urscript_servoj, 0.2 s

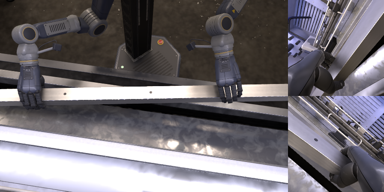R joints 95 33 -9 86 50 -79 -45, 253 -695 1100, 32 -18 -93, 78 -51 37, 27, tips 16 30 122, 21 74 124, 4 70 125, -12 74 121, -27 86 109. L joints -6 86 -96 64 32 -51 46, 634 -158 1140, 49 10 -87, -68 67 -30, 45, tips 16 -18 124, 22 -78 125, 4 -77 125, -12 -77 122, -27 -75 109. Torso joints 731. Camera 722 -597 1988, -28 22 -94, 60 80 1
servoj([1.6646, 0.5797, -0.1523, 1.5015, 0.8764, -1.3715, -0.7791]) # right
rq_move(183) # right
set_thumb([0.016, 0.030, 0.122]) # right
set_index([0.021, 0.074, 0.124]) # right
set_middle([0.004, 0.070, 0.125]) # right
set_ring([-0.012, 0.074, 0.121]) # right
set_little([-0.027, 0.086, 0.109]) # right
servoj([-0.1029, 1.4941, -1.6713, 1.1246, 0.5641, -0.8926, 0.8013]) # left
rq_move(136) # left
set_thumb([0.016, -0.018, 0.124]) # left
set_index([0.022, -0.078, 0.125]) # left
set_middle([0.004, -0.077, 0.125]) # left
set_ring([-0.012, -0.077, 0.122]) # left
set_little([-0.027, -0.075, 0.109]) # left
set_torso([0.731])

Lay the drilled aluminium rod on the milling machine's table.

servoj([1.6480, 0.5913, -0.1247, 1.5174, 0.8663, -1.3953, -0.7622]) # right
rq_move(223) # right
set_thumb([0.019, 0.063, 0.108]) # right
set_index([0.020, 0.058, 0.122]) # right
set_middle([0.005, 0.061, 0.122]) # right
set_ring([-0.012, 0.068, 0.120]) # right
set_little([-0.027, 0.081, 0.110]) # right
servoj([-0.0941, 1.5061, -1.6635, 1.1429, 0.5681, -0.8977, 0.7943]) # left
rq_move(176) # left
set_thumb([0.013, -0.060, 0.108]) # left
set_index([0.020, -0.056, 0.120]) # left
set_middle([0.005, -0.064, 0.122]) # left
set_ring([-0.011, -0.072, 0.121]) # left
set_torso([0.732])
